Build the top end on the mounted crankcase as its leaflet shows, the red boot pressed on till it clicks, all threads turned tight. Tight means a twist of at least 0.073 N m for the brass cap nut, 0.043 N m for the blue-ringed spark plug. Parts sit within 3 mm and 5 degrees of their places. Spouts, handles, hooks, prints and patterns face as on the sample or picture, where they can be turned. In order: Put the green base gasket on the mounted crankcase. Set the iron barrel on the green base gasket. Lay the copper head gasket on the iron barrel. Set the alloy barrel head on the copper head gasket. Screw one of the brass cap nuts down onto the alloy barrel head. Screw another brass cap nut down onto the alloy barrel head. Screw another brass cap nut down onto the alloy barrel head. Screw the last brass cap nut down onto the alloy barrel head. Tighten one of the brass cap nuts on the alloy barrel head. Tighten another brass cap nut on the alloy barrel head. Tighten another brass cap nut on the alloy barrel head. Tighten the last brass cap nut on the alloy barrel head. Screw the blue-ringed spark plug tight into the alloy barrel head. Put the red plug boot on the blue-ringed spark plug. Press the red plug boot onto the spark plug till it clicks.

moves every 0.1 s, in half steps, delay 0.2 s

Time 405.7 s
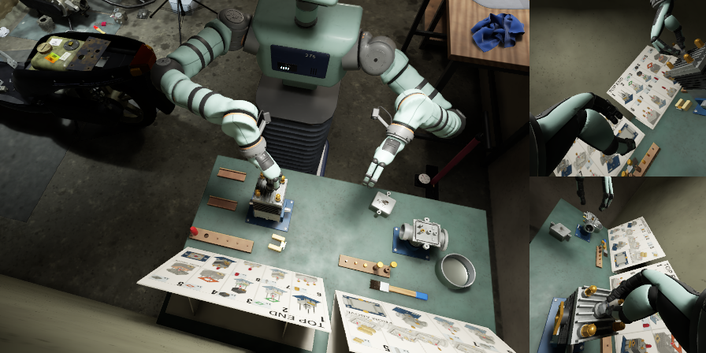C562 R502686345499600501563501422004t512530604i520545605m505546605e434654411 L566681345478590463546543578037t512486605i517436605m504436606e641698402

R500496500500608500500
R498496501499610503500
R499496503499610503500
R498496501501610502500t502510497i499496498m500495498
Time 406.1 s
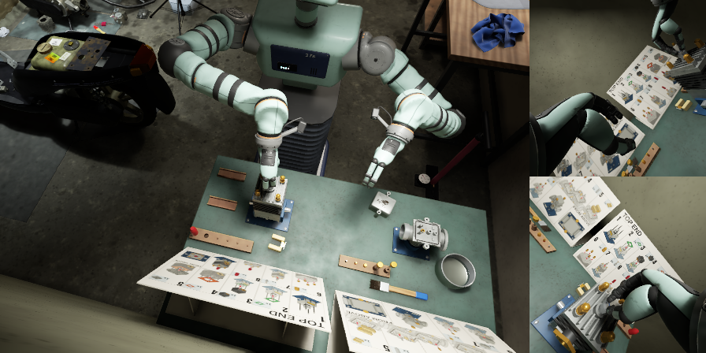C562 R503686345501600501475501403002t511531604i520545605m504545604e446639410 L566681345478590463546543578037t512486605i517436605m504436606e641698402

R498496501501610502500t500502500i500499500m500499500
R499496503499582503500t500499500i500501500m500501500
R499496503499500503500t500499500i500502500m500502500
R497498503500424500500t501498500i500502500
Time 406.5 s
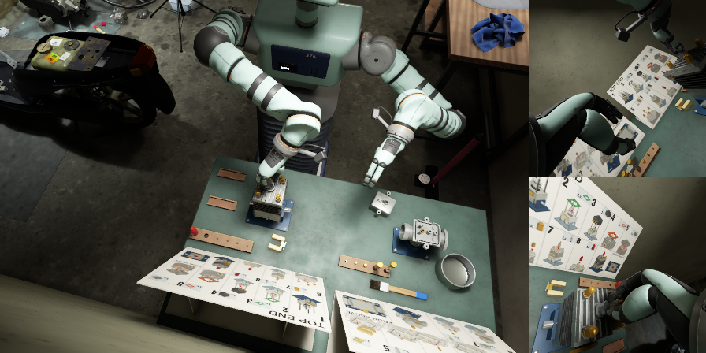C562 R502686345500600501411501454003t511530604i520545605m504546605e471631409 L567681345478590463546543578037t512486605i517436605m504436606e640698401

R496498506499394498500t501497500i500503500m500502500
R498496505500390500500t501494500i500507500m500507500
R501496502500390500500i500507500m501507500
R501496502500392500500t501497500i500506500
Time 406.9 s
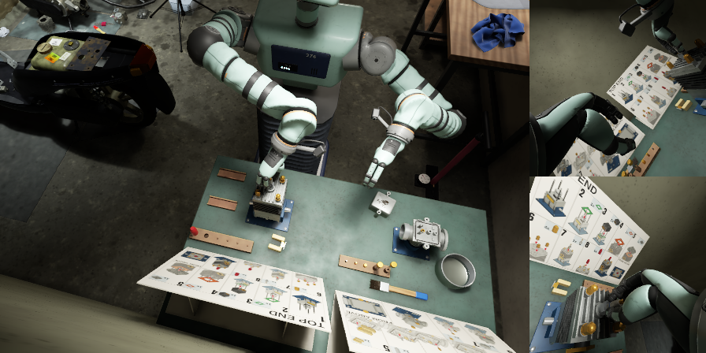C562 R502687345500600500433500426008t511528604i520548605m504548605e460632410 L566681345478590463546543578037t512486605i517436605m504436606e640698401

R499496503500392500500
R496498501501390497500t501503500i500501500
R496498501501390497500t501508499i500497500m500498500
R496498501499390498500t500504500i500498500
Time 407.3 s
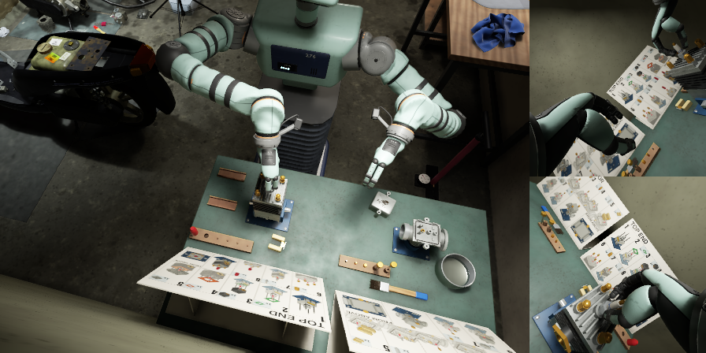C562 R503686345499600500499500400019t512523604i520554605m505554605e439645411 L567681345477590463546543578037t512486605i517436605m504436606e641698402

R498498501499392498500t500504500i500496500m500496500
R501500502500392500500t500503500i500496500m500496500
R501500502500390500500t500502500i500496500m500496500
R501498502499418498500t500498500i500496500m500496500
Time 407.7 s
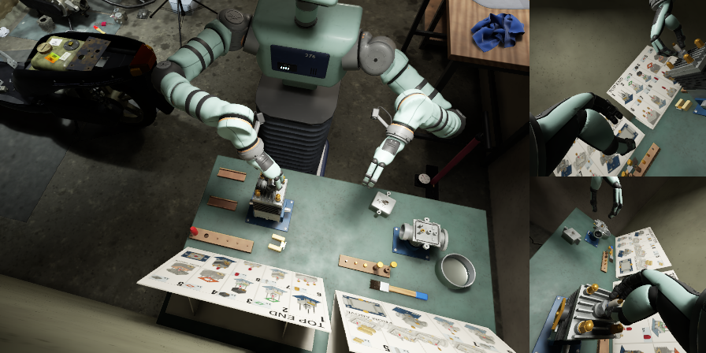C562 R502686345500600500579500439012t513528604i520553605m505553605e434659410 L566681345478590463546543578037t512486605i517436605m504436606e641698402

R501498502500500500500i500496500m500496500
R499498504501576502500t499499500i500496500m500496500
R496498506500604500500i500495500m500496500
R498496505500608500500i500501500m500496500
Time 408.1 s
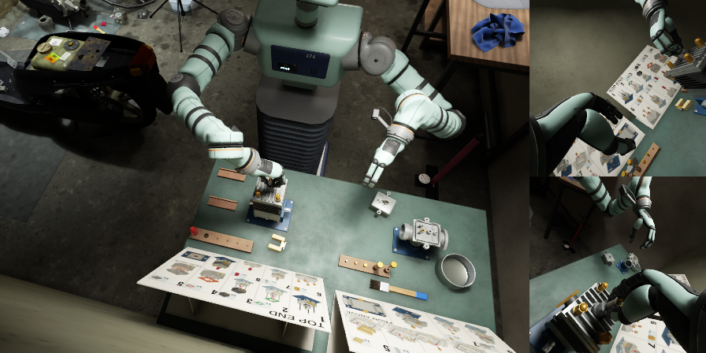C562 R503686345500600500598500481008t514527605i520548605m505548605e441663406 L567682345478590463546543578037t512486605i517436605m504436606e641698402

R499498504500610500500t500505499i499498499m500499499
R501498502500610500500t501511497i499495498m500496497
R499498503498608501500t501516494i498492497m500493495
R499496503498610501500t502515494
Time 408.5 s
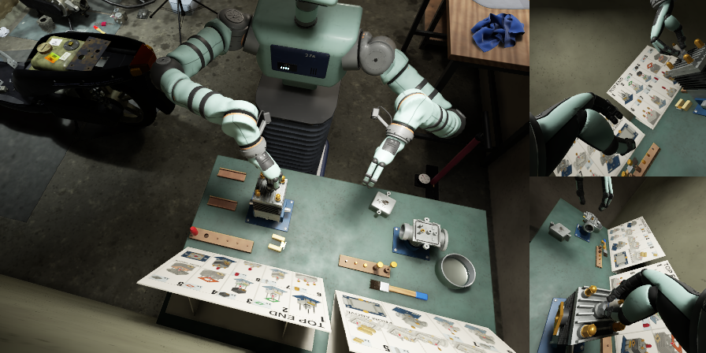C562 R502686345500600501554501416006t513528605i520546605m505546606e434653411 L566681345478590463546543578037t512486605i517436605m504436606e641698402

R499496503498610501500t502515494m499491496
R499496503499610503500t502514495
R499496503501610502500
R499496503501610502500t501509497i499496498m500494497
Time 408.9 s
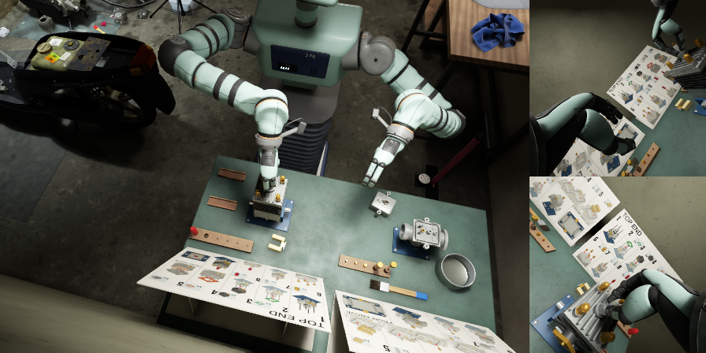C562 R502687345501600500475500403003t513530604i520544605m505546605e446638411 L566681345478590463546543578037t512486605i517436605m504436606e641698402

R497496503499610503500t500502499i500499499m500499499
R499496503499596503500t500499500i500501500m501501500
R499496503499554503500t500499500i500502500m500502500
R499496504t500498500i500502500m500503500
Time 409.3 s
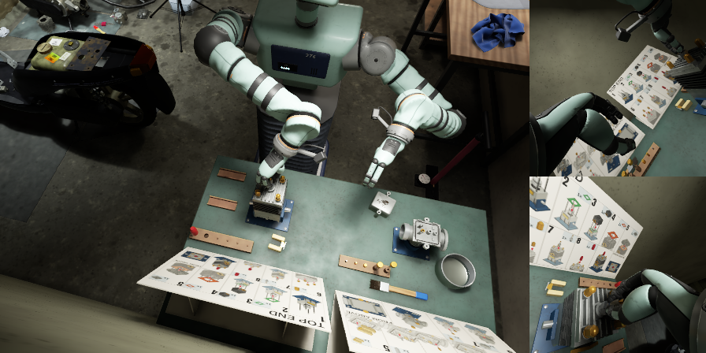C562 R502687345500600501411501454003t513530604i520545605m505546605e471630410 L567681345478590463546543578037t512486605i517436605m504436606e641698401

R498496505500502500500t500498500i500503500m500503500
Rt500495500i500508500m500507500
R499496503t500496500i500510500
Ri500506500
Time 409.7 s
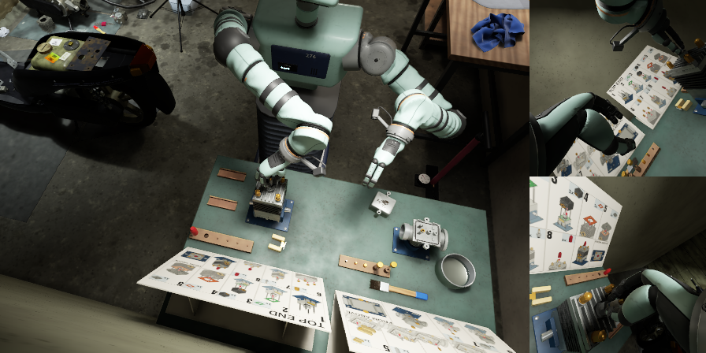C562 R502687345500600500403500476008t513528604i520547605m505549605e479631409 L566681345478590463546543578037t512486605i517436605m504436606e640698401

hold
R497498503500486500500i500500501
R497498503500444500500
R497496503500408500500
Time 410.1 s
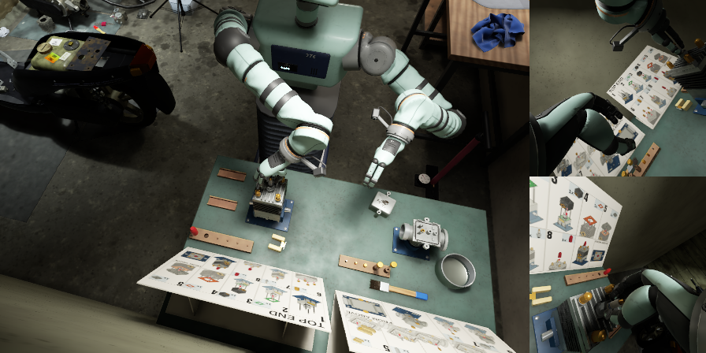C562 R503686345500600500403500476019t513524604i520555605m505555605e479631409 L567681345478590463546543578037t512486605i517436605m504436606e641698402

R498496505499394498500t500500501
R499496504499392498500
R499496503499390498500
R498496501499390498500
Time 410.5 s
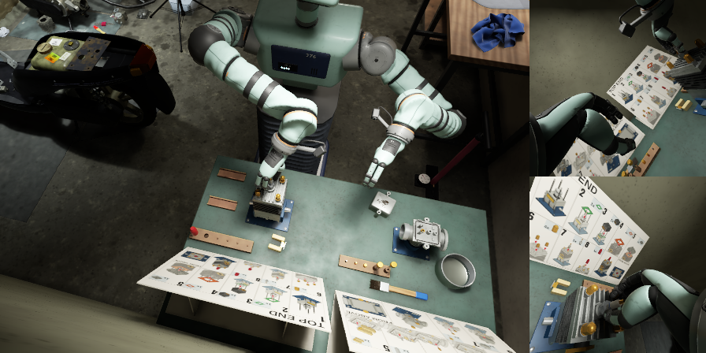C562 R502687345499600500433500426019t513524604i520555606m505555605e461631410 L567681345477590463546543578037t512486605i517436605m504436606e640698401

R498498501500392500500
R497498503502392499500t500502500i500498500
R497498503501390497500t501507498i500496499m500498499
R498498501501390497500t500504500i500496500m500497500
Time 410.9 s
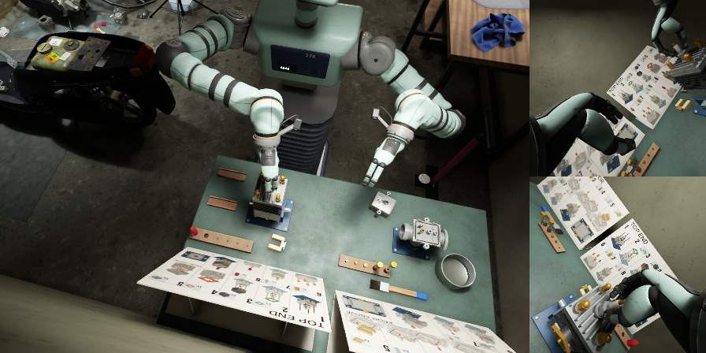C562 R503686345499600500499500400019t513524605i520555606m505555605e439644411 L566681345477590463546543578037t512486605i517436605m504436606e641698402

R498498501501392497500t500505500i500494500m500496500
R501498502501392497500m500496500
R501500502499392498500t499500500i500494500m500496500
R501500502499418498500t500499500i500494500m500496501
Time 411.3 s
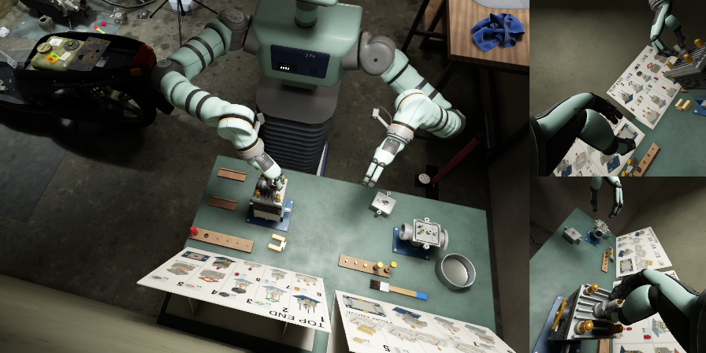C562 R502686345499600500580501440011t513528604i520551606m505553605e435658410 L566681345478590463546543578037t512486605i517436605m504436606e641698402

R501498502500500500500i500499500m500496501
R499498504501576502500m500495500
R496498506500604500500m500494499
R498496505498608501500t500507498i499495498m500498498
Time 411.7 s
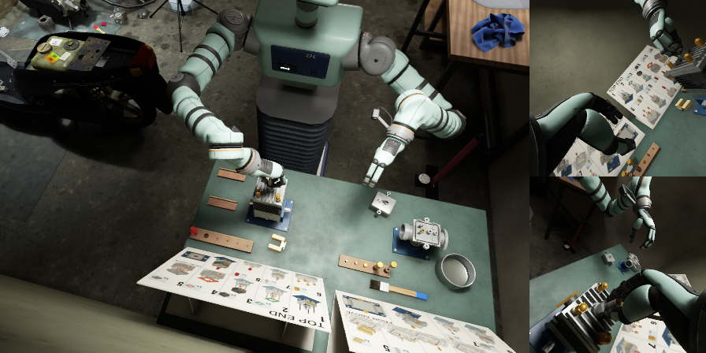C562 R503686345500600500598500481008t513527605i520546606m505548606e441663406 L567682345478590463546543578037t512486605i517436605m504436606e641698402

R499498503500608500500t501512496i498491497m500496497
R501498502500608500500t501517494i498489497m500493496
R501496502500610500500t502516494i498491497
R499496503498610501500m499493496
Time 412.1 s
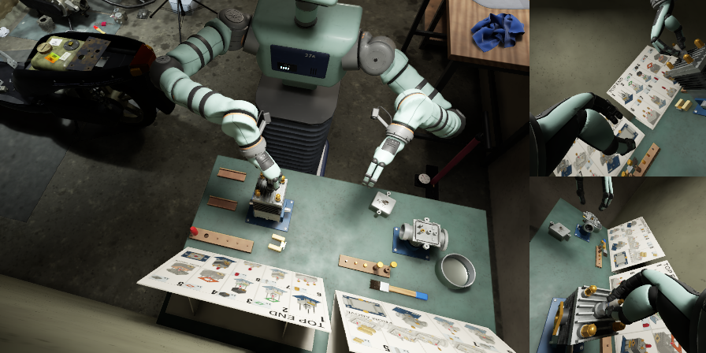C562 R502687345500600500554501416004t512529604i520545605m505546605e434652412 L566681345478590463546543578037t512486605i517436605m504436606e641698402

R501496502498610501500m499492496
R501496502500610500500
R499496503500610500500
R499496503501610502500t503510497i499496499m500495498
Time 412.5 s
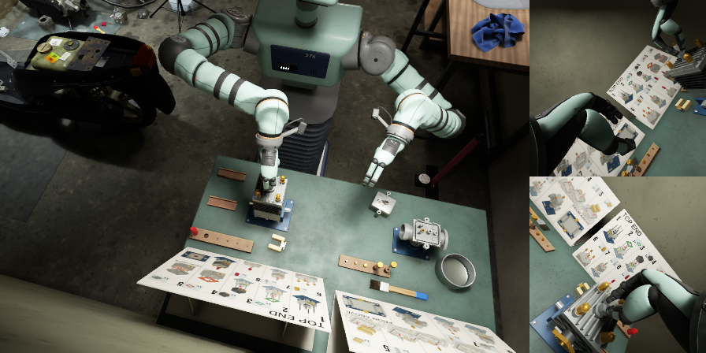C562 R502687345500600500475500403002t512530604i520543605m505546605e446637411 L567681345478590463546543578037t512486605i517436605m504436606e641698402

R499496503501610502500t501502499i500499499m500499499
R499496503500582500500t500499500i500501500m500501500
R501496504500498500500t500499500m500502500
R499498504500424500500t501499500i500502500m500502500
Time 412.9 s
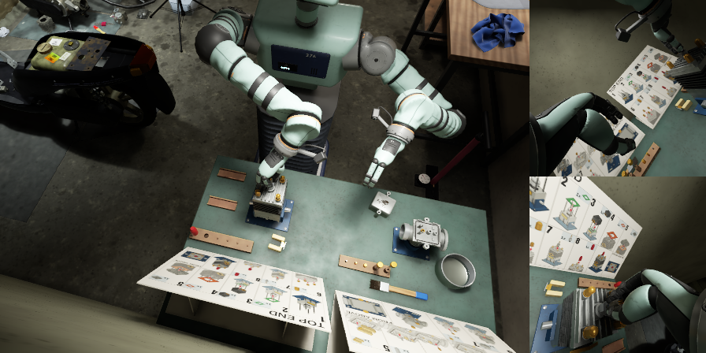C562 R502687345500600500411500454003t511529604i520543606m505546605e472630410 L567681345478590463546543578037t512486605i517436605m504436606e641698401

R498498505500396500500t501498500i500503500m500502500
R499496504500390500500t500493500i501511500m499508500
R501496502500390500500t501494500i499512499m500507500
R501496502499390498500t501497500i499509499
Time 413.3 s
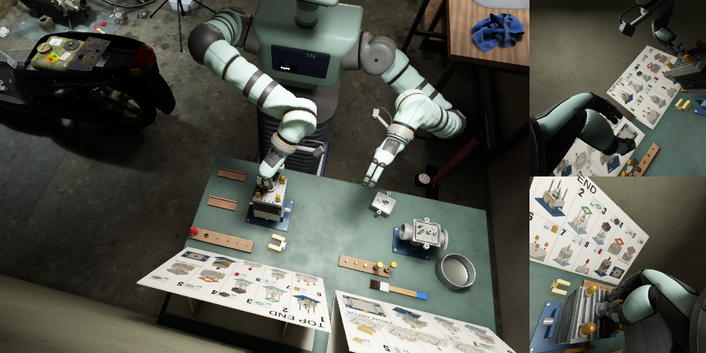C562 R502687345500600500425500434007t512528604i521545605m505548605e461630410 L566681345478590463546543578037t512486605i517436605m504436606e640698401

R499498503501390497500t501500500i499502500
R496498501502390499500m500499500
R496498501500392500500t501506499i500499500m500497499
R496498501499392498500t500503500i500498500m500496500
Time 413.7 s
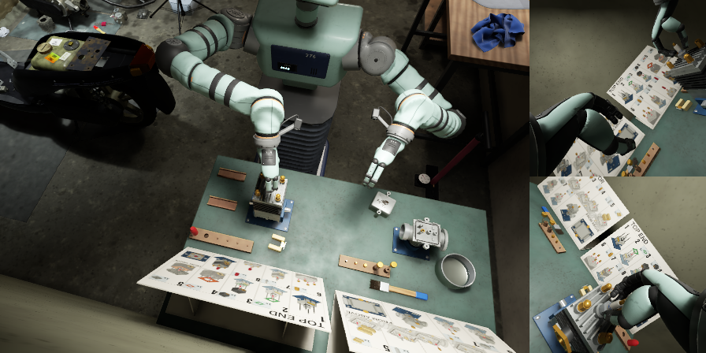C562 R503686345500600500499500400021t512522604i520557605m505555605e439643412 L567681345477590463546543578037t512486605i517436605m504436606e641698402

R498498501501390497500t500504500i500496500m500495500
R500498500501390497500m500496500
R500498500502392499500t500503500i500496500m500495500
R501500502500418500500t500503500i500496500m500495500
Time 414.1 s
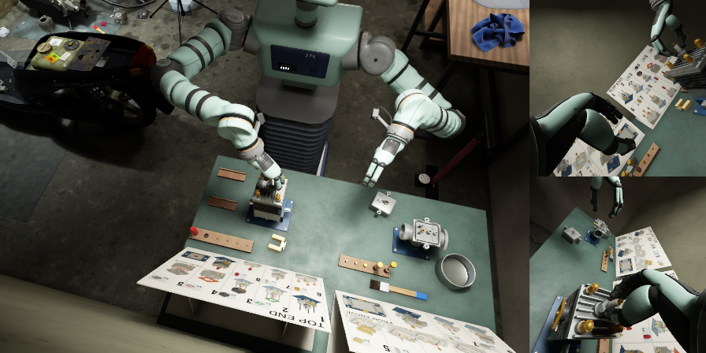C562 R502686345499600500580501440014t513526604i520554605m505552605e434658410 L566681345478590463546543578037t512486605i517436605m504436606e641698402

R499498504500500500500t500503500i500496500m500495500
R498498505500576500500t500498500i500495500m500495500
R498498505498604501500i500495500m500496500
R499496504498608501500i500495500m500499500
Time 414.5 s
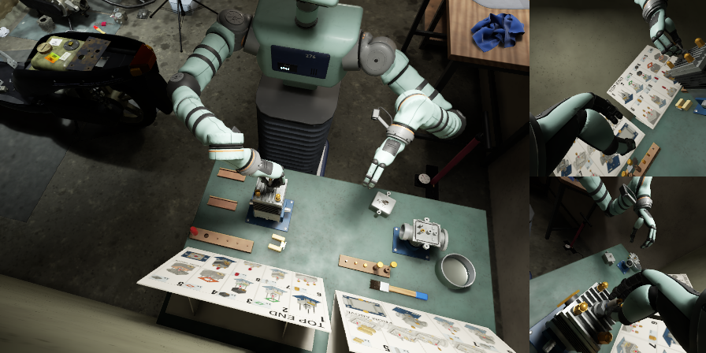C562 R503686345500600501598500481007t513528604i520549605m505546605e441662406 L567682345478590463546543578037t512486605i517436605m504436606e641698402

R499498504500610500500t501506499i499498499m500497498
R499498504499610498500t501512497i499496498m499494496
R499498503498610501500t502517495i498495497m499491495
R499496503498610501500
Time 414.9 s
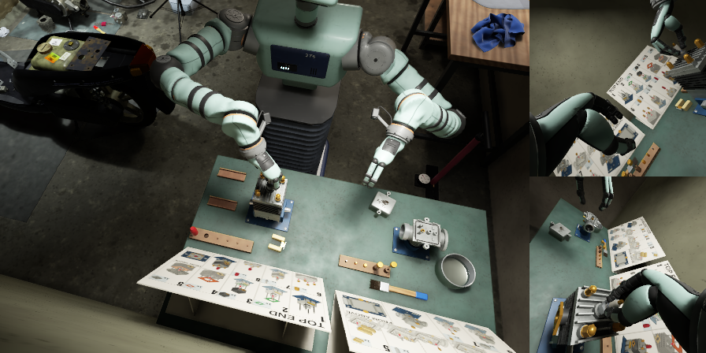C562 R503687345500600501555501416006t513527604i520545606m506545606e434652412 L567681345478590463546543578037t512486605i517436605m504436606e641698402

R499496503498610501500
R501496502499610503500t501514495i499494497m499490495e609438490
R501496502501610502500t500514495
R499496503499610503500t500509497i499496498m500494497
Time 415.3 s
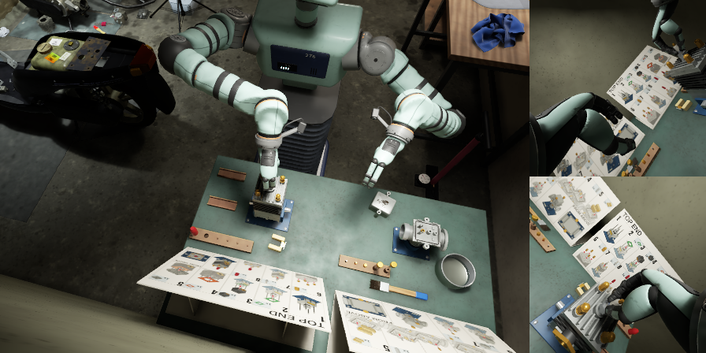C562 R502687345501600501485501401003t513530604i519545605m505545606e446637411 L566681345478590463546543578037t512486605i517436605m504436606e641698402

R499496503499610503500t500502499i500499500m500499499
R499496503498596501500t500499500i500501500m500501500
R501496502498556501500t500499500i500502500m500502500
Rt501498500i500502500m500502500
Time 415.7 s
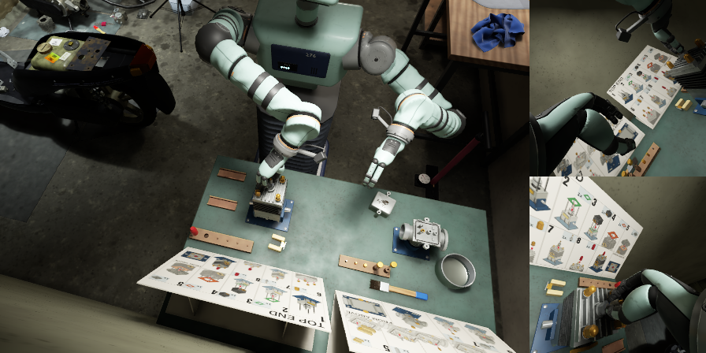C562 R502687345500600501412501453004t513530604i520545605m505546606e472629410 L567681345478590463546543578037t512486605i517436605m504436606e640698402

Rt501497500i500503500m500502500
Rt500494500i500507500m500508499
Rt499496500m500509499
Ri500505501m500506500
